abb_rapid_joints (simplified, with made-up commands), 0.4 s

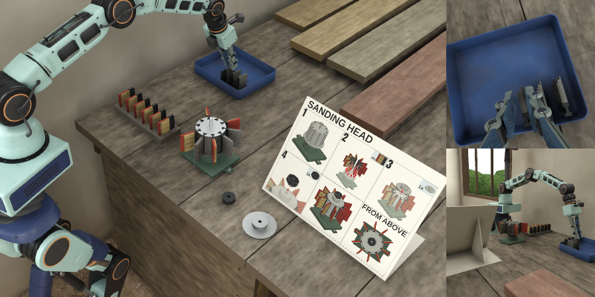R joints 11 68 -11 45 15 47 -5, 793 -199 90, 37 -8 -93, -28 -96 -2, 17. Torso joints 365. Base. Camera -578 -928 1105, 65 35 -68, 50 -87 3
MoveAbsJ [10.6,67.5,-11.5,44.7,14.6,46.6,-4.6], v10, fine, tool0;
g_MoveTo 16.8;
Set_torso [364.8];
Set_base [0.0,0.0,0.0];

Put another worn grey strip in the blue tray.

MoveAbsJ [9.2,55.3,-16.3,61.5,16.7,43.1,-1.9], v200, fine, tool0;
g_MoveTo 27.7;
